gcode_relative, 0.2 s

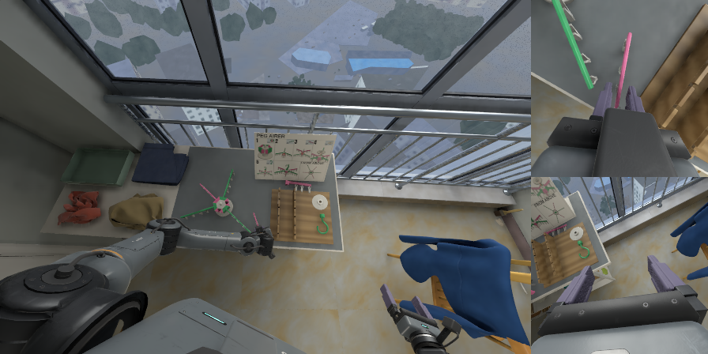R 257 -447 308, 68 4 -73, 3 -100 -3, 94. L 296 89 62, 28 26 -92, 66 -75 0, 28. Base. Head 22 67. Camera 214 22 1008, 36 15 -92, 37 -93 0

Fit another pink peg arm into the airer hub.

T2 G91 G1 X0.0 Y0.0 Z0.0 A0.0 B0.0 C0.0 S0.0
